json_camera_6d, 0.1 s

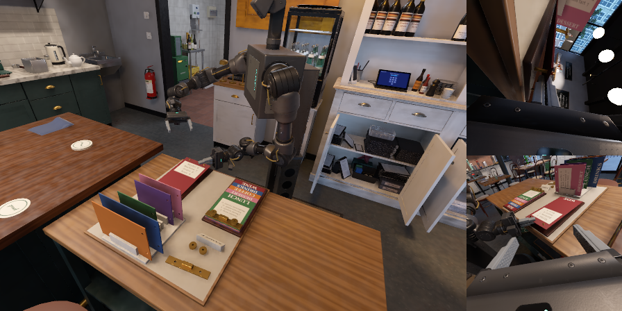R -291 -145 1236, 33 77 -54, -91 12 -39, 110. L -167 41 1156, -86 26 -43, 4 -82 -57, 2. Base. Camera 1546, 6 -85 -52
{"right": {"position": [-0.291, -0.145, 1.236], "rotation": [0.235, -0.622, -0.747, -0.914, 0.120, -0.387], "gripper": 0.110}, "left": {"position": [-0.167, 0.041, 1.156], "rotation": [0.507, 0.507, -0.697, 0.036, -0.820, -0.571], "gripper": 0.002}, "base": [0.000, 0.000, 0.000]}

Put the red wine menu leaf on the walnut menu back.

{"right": {"position": [-0.291, -0.145, 1.236], "rotation": [0.234, -0.622, -0.747, -0.914, 0.121, -0.387], "gripper": 0.110}, "left": {"position": [-0.168, 0.042, 1.156], "rotation": [0.507, 0.504, -0.699, 0.027, -0.820, -0.571], "gripper": 0.013}, "base": [0.000, 0.000, 0.000]}
